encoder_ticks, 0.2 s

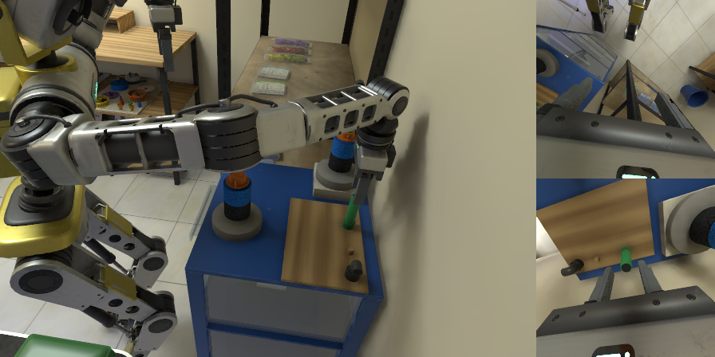R joints 105 30 -110 45 -72 91 -138, 595 -307 114, 0 0 -100, 48 88 0, 43. L joints 143 38 -98 118 -41 94 -102, 270 111 269, 0 0 -100, 0 100 0, 110. Torso joints 374. Base. Camera 208 -746 558, 30 73 -61, 94 -34 6
3247,2387,793,2558,1232,3079,475,43,3679,2477,933,3386,1578,3113,892,110,374,0,0,2048

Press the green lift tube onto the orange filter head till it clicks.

3211,2395,791,2577,1223,3037,485,43,3679,2478,934,3387,1578,3113,892,110,374,0,0,2048
